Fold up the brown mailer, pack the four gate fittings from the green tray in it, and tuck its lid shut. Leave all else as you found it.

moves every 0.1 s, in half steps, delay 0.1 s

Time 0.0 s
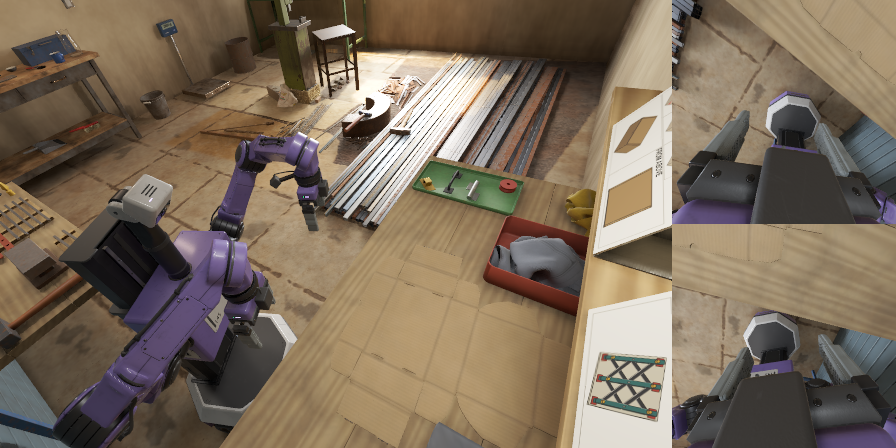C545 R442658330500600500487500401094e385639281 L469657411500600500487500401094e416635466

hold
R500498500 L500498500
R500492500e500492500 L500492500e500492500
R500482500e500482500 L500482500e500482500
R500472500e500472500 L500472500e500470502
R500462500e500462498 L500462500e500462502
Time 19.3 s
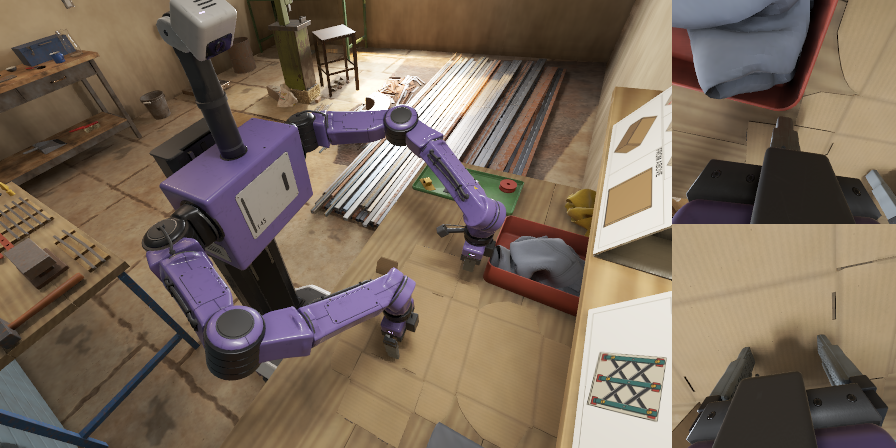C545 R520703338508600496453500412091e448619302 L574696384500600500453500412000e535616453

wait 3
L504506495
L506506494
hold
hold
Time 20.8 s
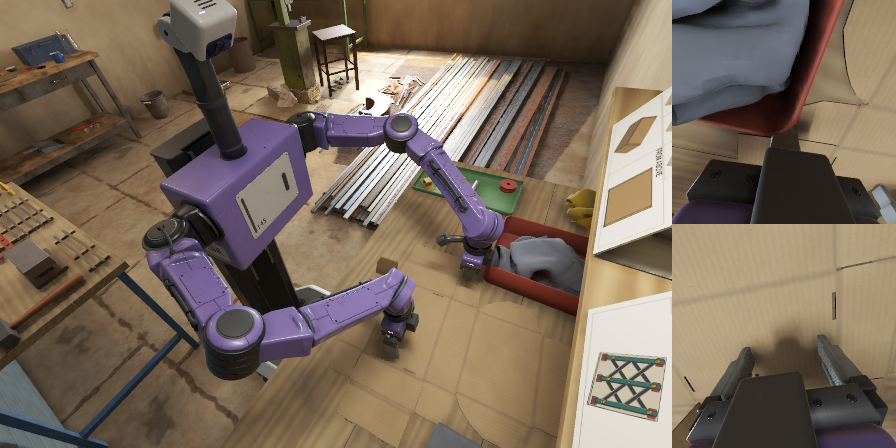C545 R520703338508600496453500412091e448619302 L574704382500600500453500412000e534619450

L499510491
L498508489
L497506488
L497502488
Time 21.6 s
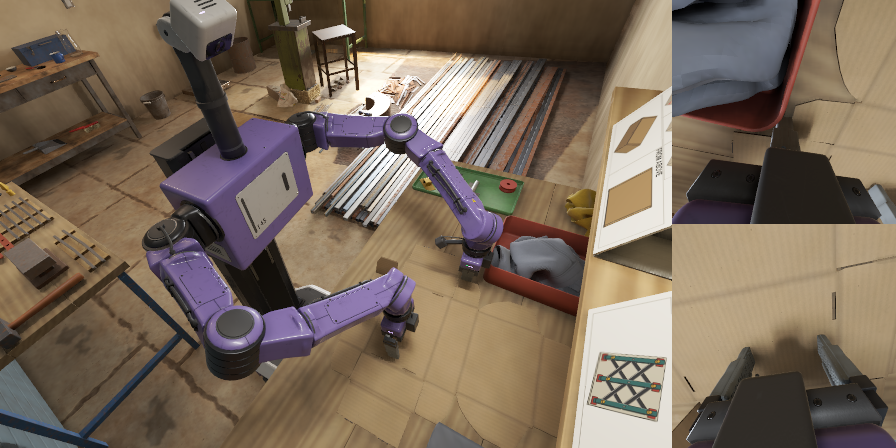C545 R520703338508600496453500412091e448619302 L573703381500600500453500412000e534619448

L492452474
L485448462
L478448450
L469456435
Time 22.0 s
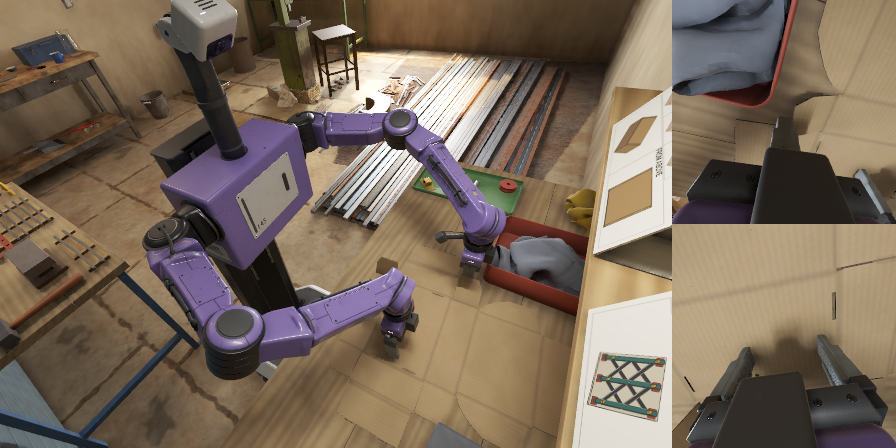C545 R520703338508600496452500412091e448619302 L572694378501600501453501412000e534616448

L461470421e486494448
L453488407
L454504404
L456522408
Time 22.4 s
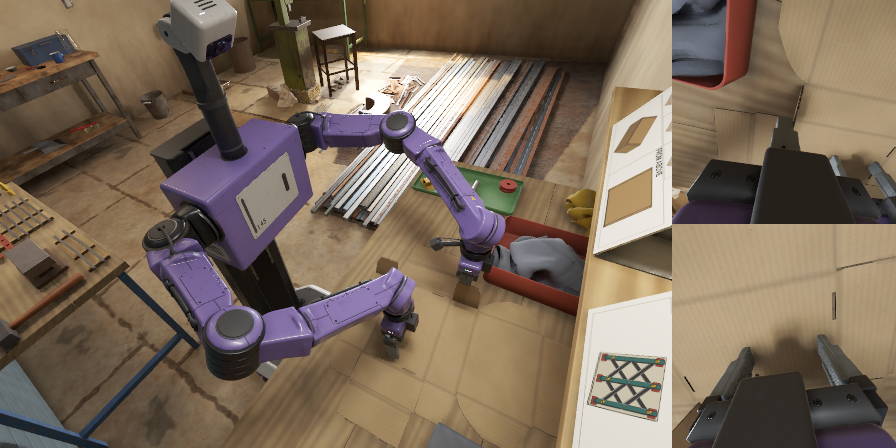C545 R520703338508600496452500412091e448619302 L565688365500600500453500412000e532613440

L459542417
L467558431
L476568447
L485564465
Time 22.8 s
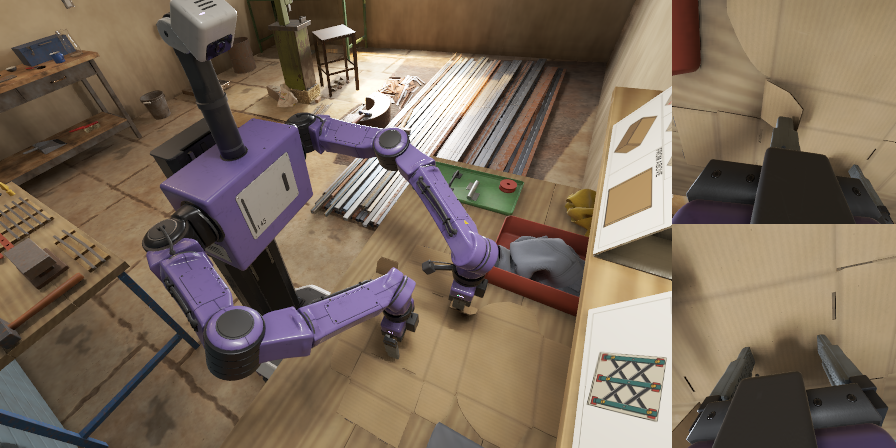C545 R520703338508600496452500412091e448619302 L559693354500600500453500412000e526617427

L493550481
L501508495e499508503
R500522500 L508466507
R500508500 L515436519
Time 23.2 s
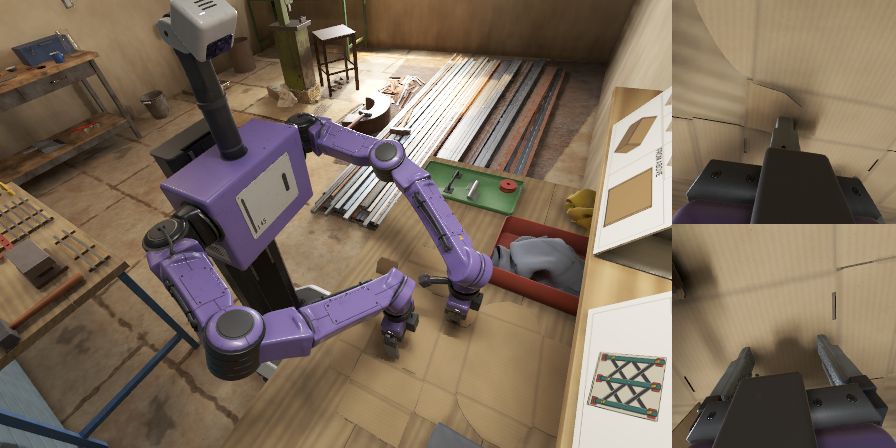C545 R520703338508600496452500412091e448619302 L557700350500600500453500412000e523623422

R496492498e491496492 L520428530
R485470490 L525434543
R466450478500500500472 L529442555
R436454461501500502500e435472454 L531450563
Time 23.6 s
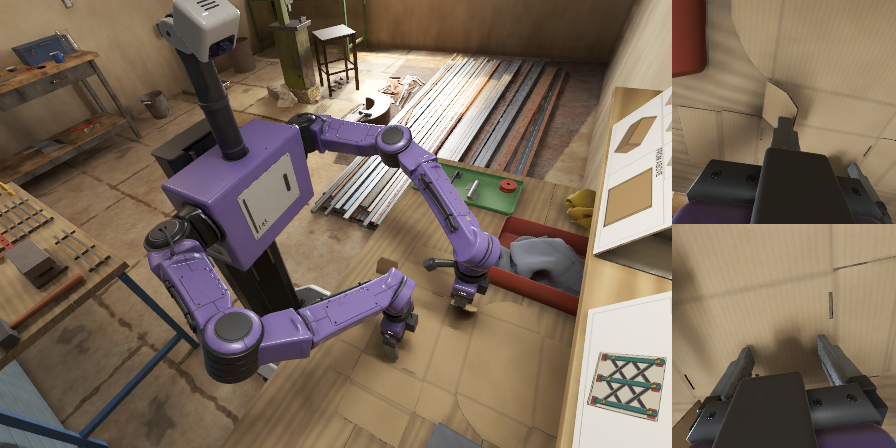C545 R520702338507600496453500412091e447618301 L560690354500600500453500412000e527616429

R409472446502500503468e413484444 L524462567500500500510
R391492436503500505500e394494441 L483478563500500500508e525470576
R384500431504500507484e386496446 L433494552500500500530e521466580
R380504431504500507500e381500453 L393514522499502498500e512478553
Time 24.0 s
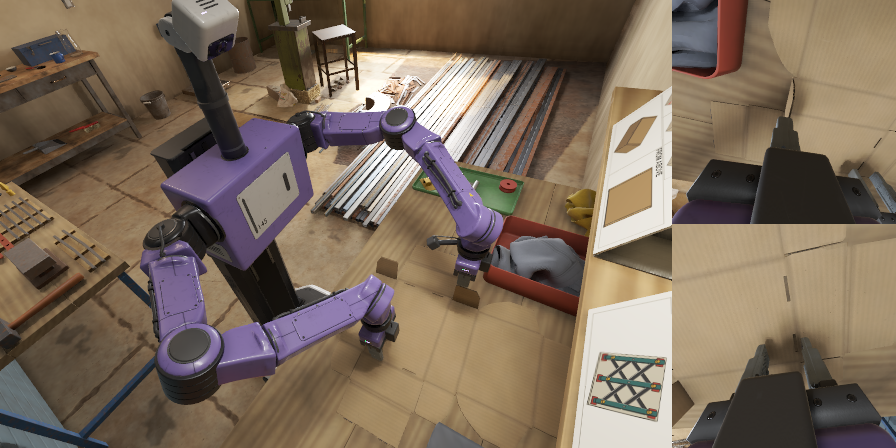C545 R507696330507600497453500412047e434615293 L563683364501600500453500412000e531609440

R380502431502500508469e380502463 L379530491497502495540
R380502431502500508500e376506472 L382546467497500495540
R385504432503500510500 L392554456496500493540
R418502453 L412560459496500493540
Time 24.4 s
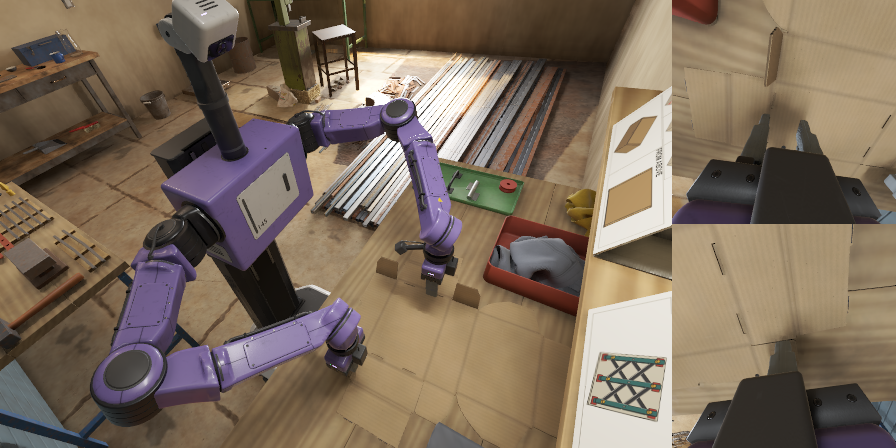C545 R486697318503600499452500412000e414615286 L543688364504600498453500412055e532607445

R453502474 L430560466496500493522
L456564479
L478564490
L491552496
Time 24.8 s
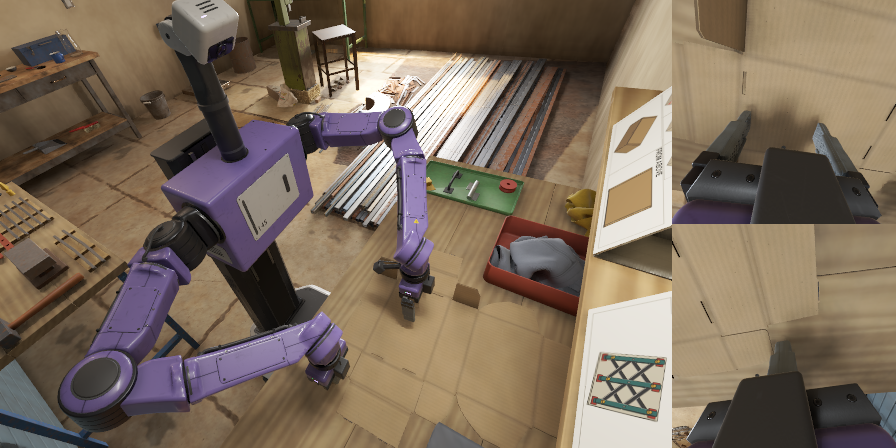C545 R477697313501600500452500412000e403615285 L532698359507600496453500412090e530609438

R500500500 L496534498
L497520499
L498518501
L499524503e502516499
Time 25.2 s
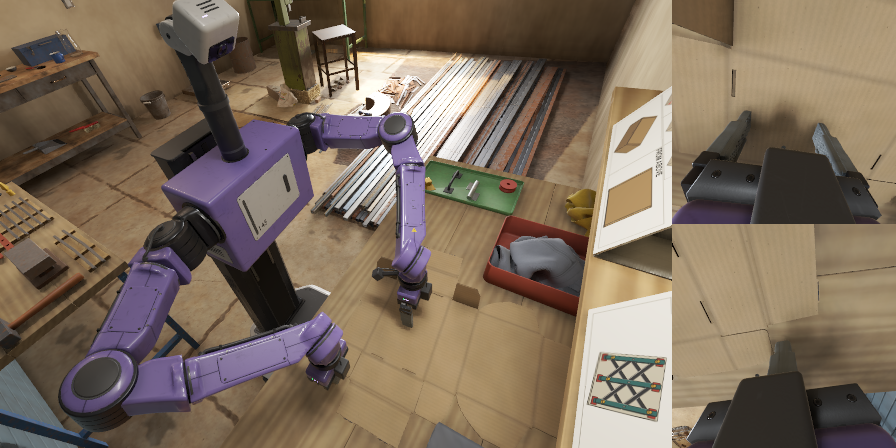C545 R477697313500600500452500412000e403615285 L532703358507600496453500412090e530612436

Re499502498 L499530503500500500500e502522499
L499532503
hold
hold
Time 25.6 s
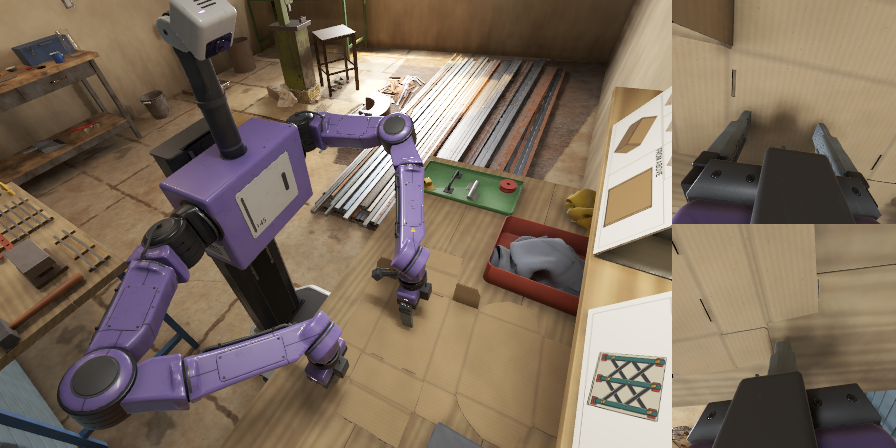C545 R477697313500600500452500412000e403615285 L532703358508600496453500412090e530612436

hold
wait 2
R506502494
R508504493
hold
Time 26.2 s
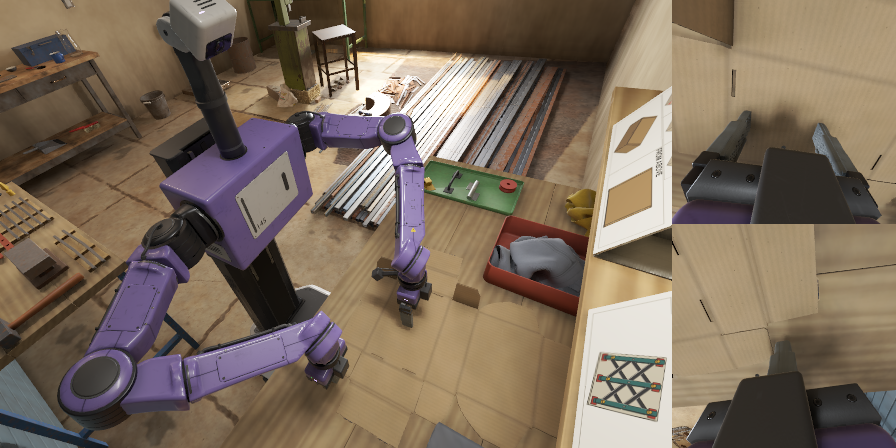C545 R477697313500600500452500412000e403616285 L532703358508600496453500412090e530613436

hold
hold
R504520502
R504538507
R503544510501502502500
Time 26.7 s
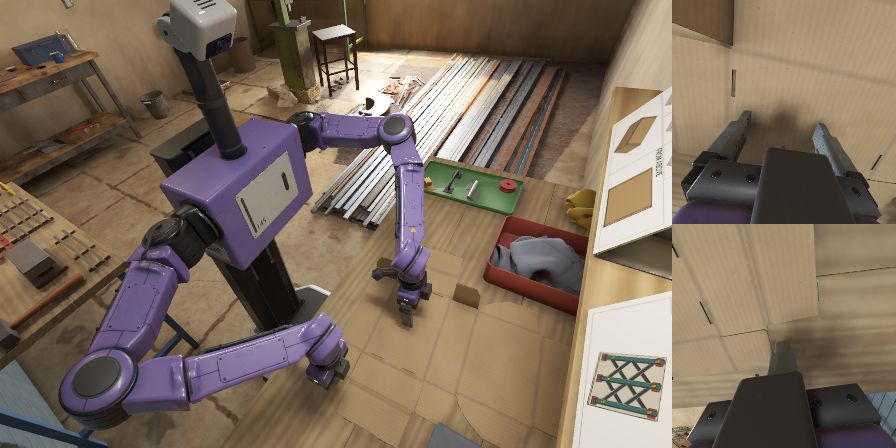C545 R477697313500600500452500412000e403616285 L532703358508600496453500412090e530613436

R504536507
R506524506
R506518503
R507512505
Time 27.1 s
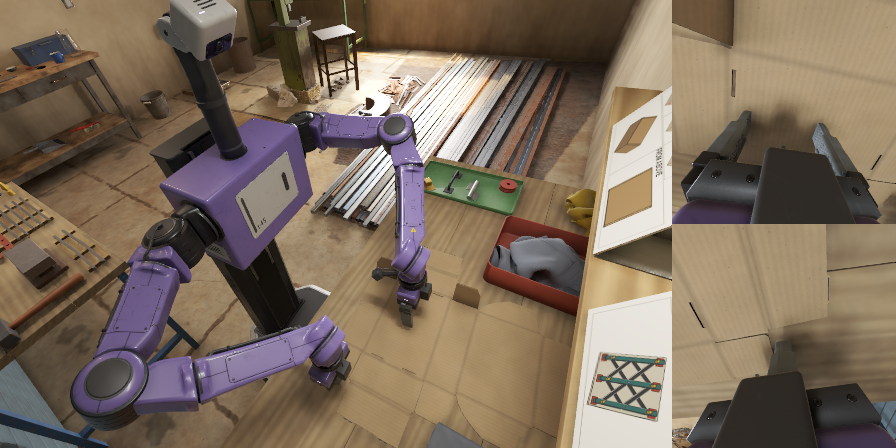C545 R478703315500600500452500412000e406617285 L532703358508600496453500412090e530613436

R507508505
R507506505
R508504507
R508498507
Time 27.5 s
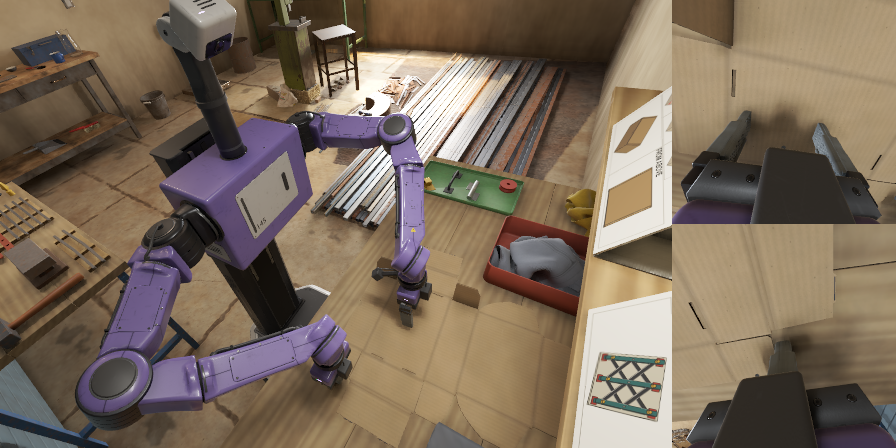C545 R478704315500600500452500412000e407617285 L532703358508600496453500412090e530613436

R507492505
R507478505
R508466507
R512456514
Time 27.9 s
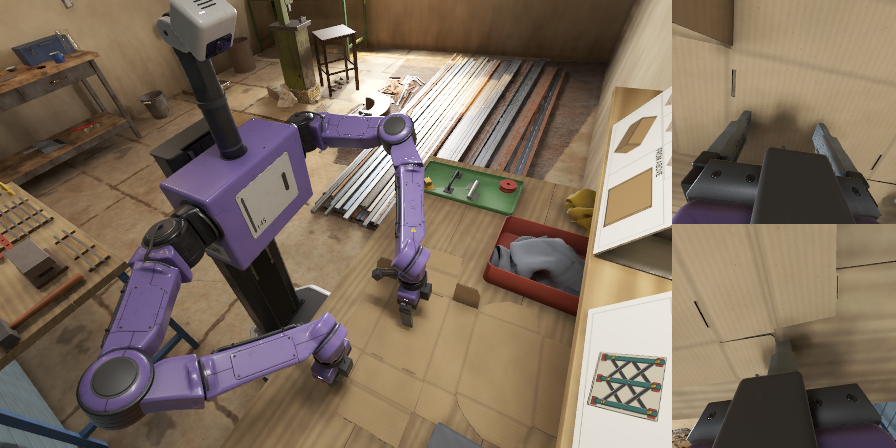C545 R479703316500600500452500412000e408617285 L532703358508600496453500412090e530613436

R516450521e505486501
R523448533
R530448545
R539456560
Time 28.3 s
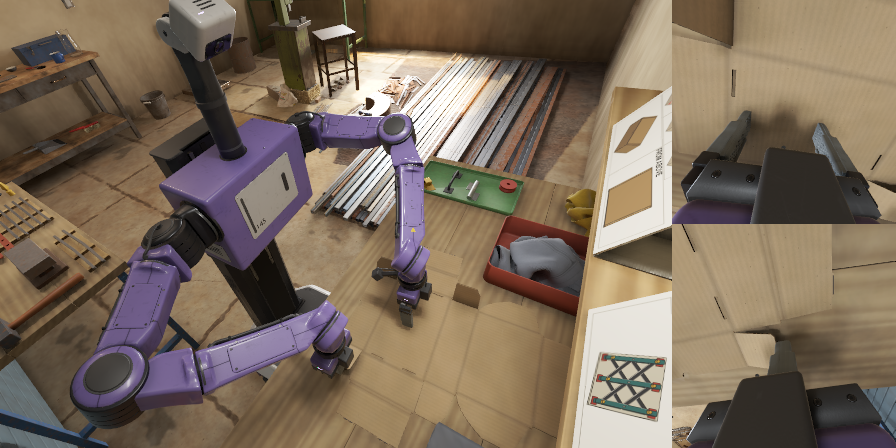C545 R480695319499600499451499413000e409614285 L532703358508600496453500412090e530613436

R547470574
R553490585e581488520
R556508590e588496525
R553522585e589506530
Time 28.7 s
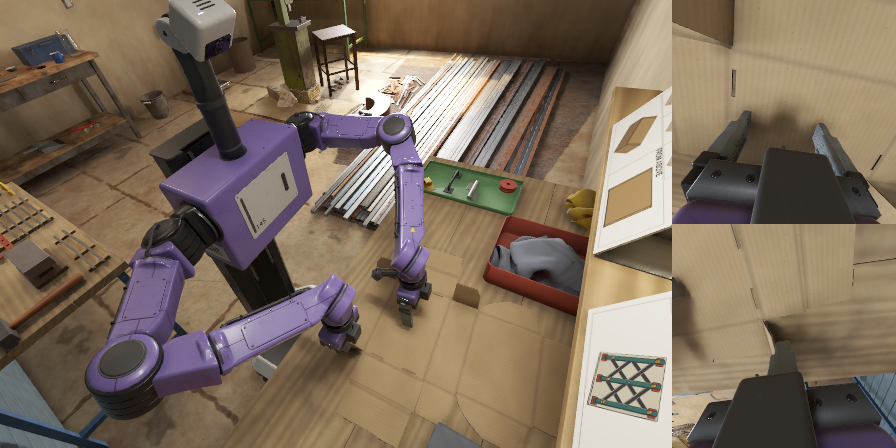C545 R486688330499600499451499413000e418610287 L532703358508600496453500412090e530613436

R548540579e586514534
R540556565e572528530
R531566549
R522562531
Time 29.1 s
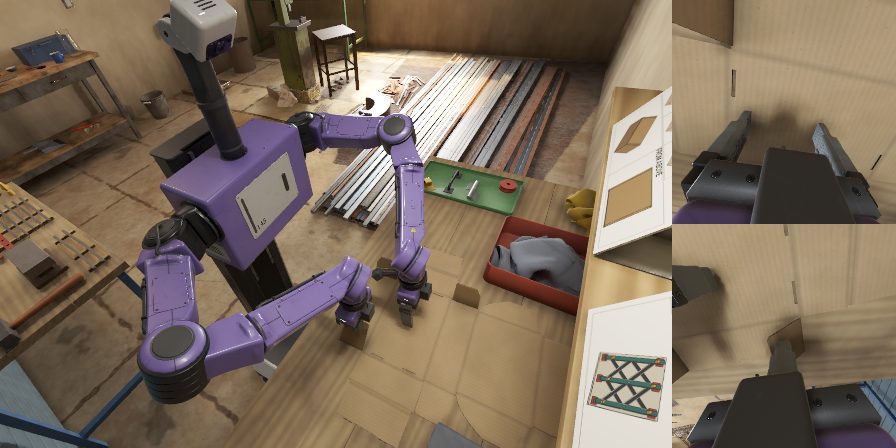C545 R493692342499600499452499413000e433611293 L532703358508600496453500412090e530613436

R513552515
R508534507
hold
hold
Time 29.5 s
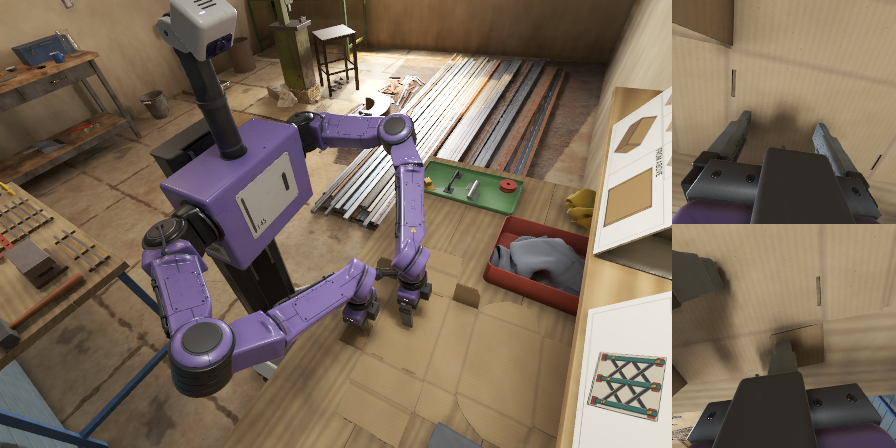C545 R496701347500600500452500413000e438616295 L532703358508600496453500412090e530613436

R503504498
R501482495
R497456488e481478490
R492432477e465468483
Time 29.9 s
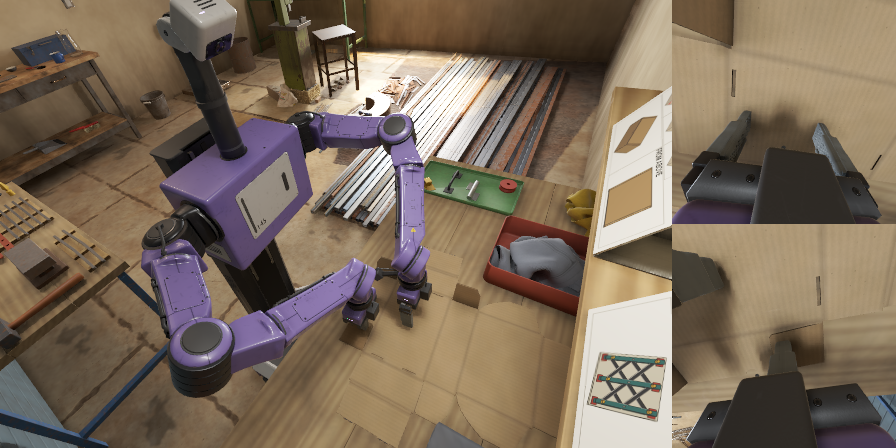C545 R496701347500600500452500413000e438615295 L532703358508600496453500412090e530613436

R485426465
R479432455
R474442443
R470456436
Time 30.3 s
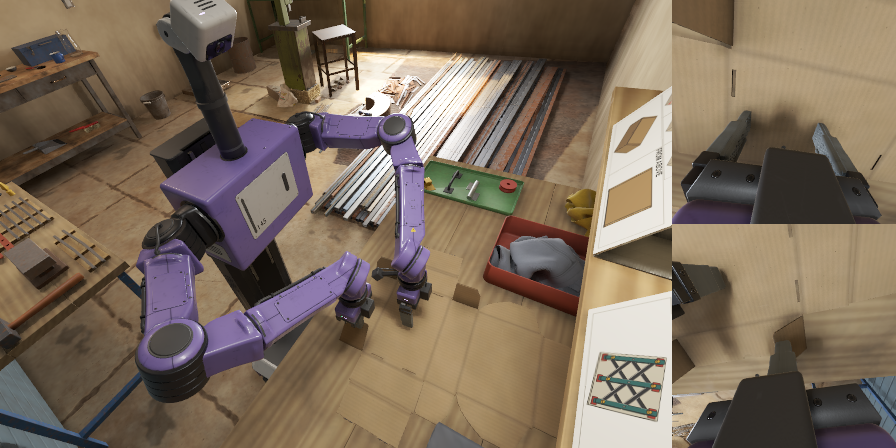C545 R493690343500600500452500412000e431610292 L532703358508600496453500412090e530613436

R464466438e429492476
R447480473e435500480
R430494515
R427520542
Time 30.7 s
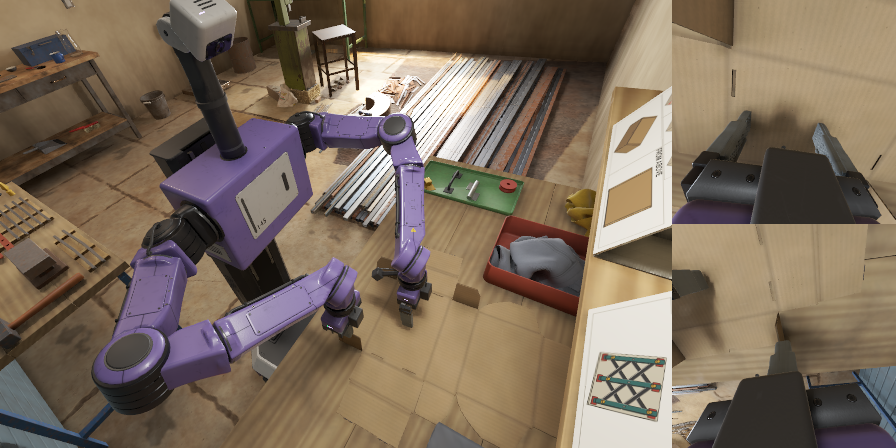C545 R485683335500600500452500412000e420607288 L532703358508600496453500412090e530613436

R438544545
R462560531
R486562515
R507544500e511522498
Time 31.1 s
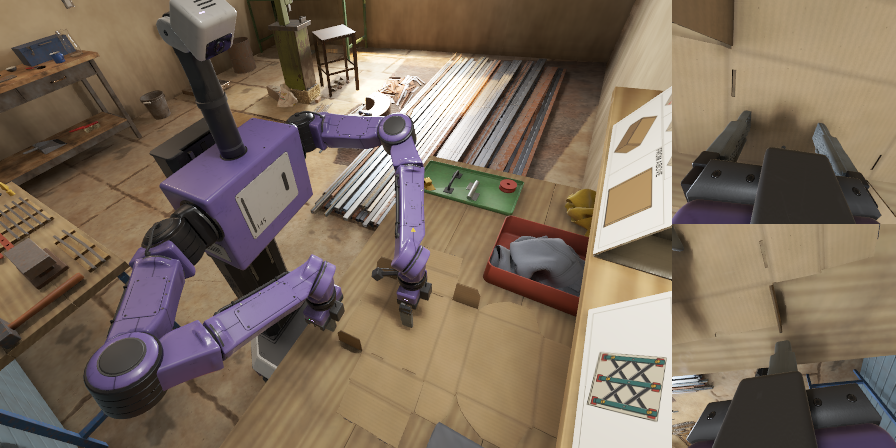C545 R475689341500600500452500412000e416609287 L532703358508600496453500412090e530613436

R523520492
R534490483
R543468478
R554458469
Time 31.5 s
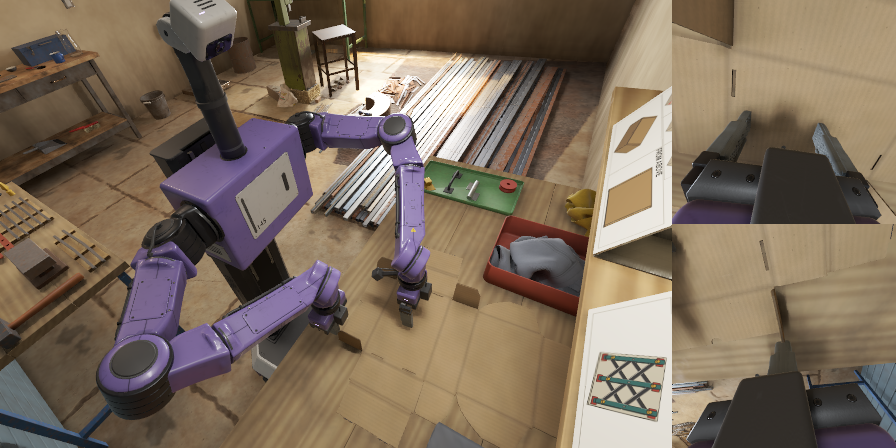C545 R477692341500600500452500412000e419611287 L532703358508600496453500412090e530613436

R564460463
R575470457e523492508
R581482453e531500510
R580498454e536508511
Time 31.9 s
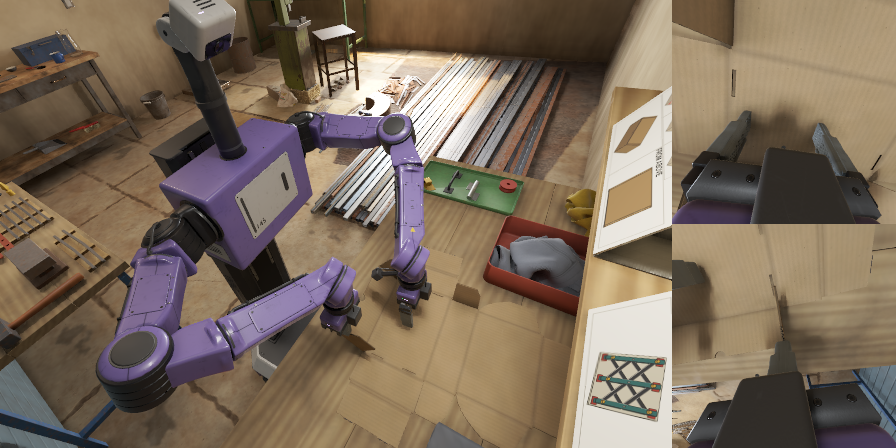C545 R486685336499600500452500412000e421608288 L532703358508600495453500412090e530613436

R576512456e536510511
R566522462e534516511
R552524470
R531510482
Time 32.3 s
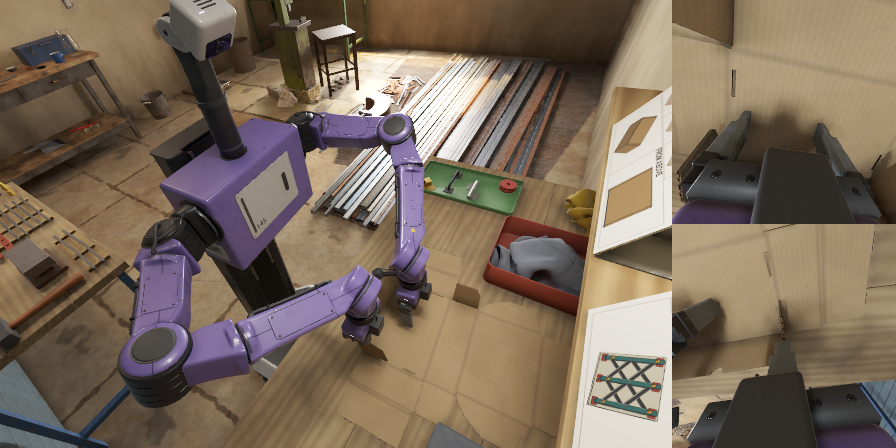C545 R498685329500600500452500412000e427609290 L532703358508600496453500412090e530613436

R511490491
R503468494
R504458486
R521468456
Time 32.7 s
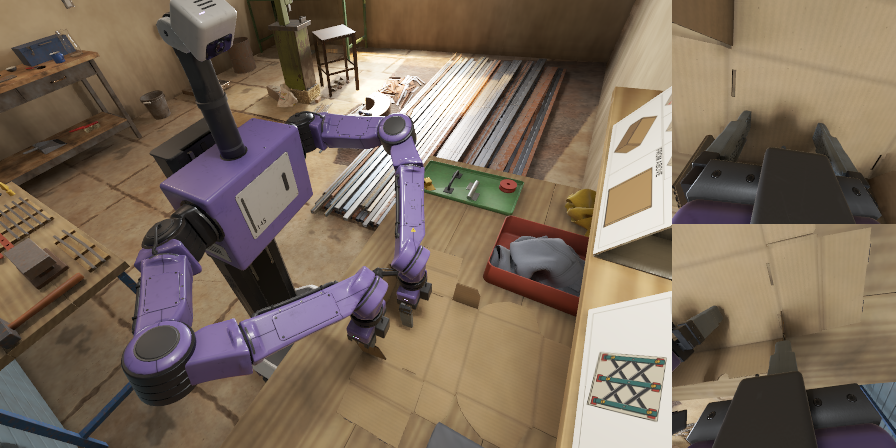C545 R500682328500600500452500412000e428608291 L532703358508600496453500412090e530613436

R537488424e496506498
R551508399e503522498
R557524394
R560538396
